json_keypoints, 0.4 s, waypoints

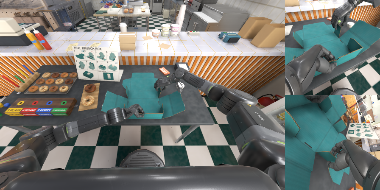R 585 -159 74, 27 0 -96, 1 100 0, 30, tips 15 25 124, 21 69 125, 4 69 126, -13 69 122, -27 72 109. L 367 -8 63, -11 -57 -81, -99 15 4, 0, tips 18 -39 122, 22 -51 124, 4 -50 124, -12 -49 120, -27 -49 109. Base. Head -1 51. Camera 67 -1 656, 62 -1 -78, -2 -100 0
{"right": {"points": [552.5, -158.3, 189.8, 585.0, -183.5, 74.3, 585.7, -133.9, 74.3], "thumb": [15.1, 24.7, 124.4], "index": [20.8, 69.3, 125.2], "middle": [3.9, 69.3, 125.6], "ring": [-12.9, 69.4, 121.7], "little": [-27.3, 72.3, 109.1]}, "left": {"points": [380.2, 60.7, 160.3, 356.6, -6.4, 63.1, 376.4, -9.3, 62.4], "thumb": [18.2, -38.9, 122.4], "index": [21.6, -50.8, 124.2], "middle": [4.0, -50.4, 123.6], "ring": [-12.1, -49.5, 120.3], "little": [-26.8, -49.0, 108.5]}, "base": [0.0, 0.0, 0.000], "head": [-0.021, 0.893]}

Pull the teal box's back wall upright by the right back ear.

{"right": {"points": [555.1, -156.0, 189.6, 586.7, -176.9, 74.0, 587.6, -137.1, 73.9], "thumb": [15.1, 30.0, 124.4], "index": [20.8, 65.1, 125.2], "middle": [3.9, 63.3, 125.6], "ring": [-12.9, 64.1, 121.7], "little": [-27.3, 67.0, 109.1]}, "left": {"points": [379.4, 59.1, 150.2, 354.8, -6.5, 52.3, 374.6, -9.3, 51.2], "thumb": [21.5, -71.2, 104.2], "index": [19.2, -31.4, 114.0], "middle": [4.9, -41.6, 118.6], "ring": [-11.8, -46.5, 119.2], "little": [-26.7, -48.8, 108.5]}, "base": [0.0, 0.1, 0.000], "head": [-0.019, 0.893]}
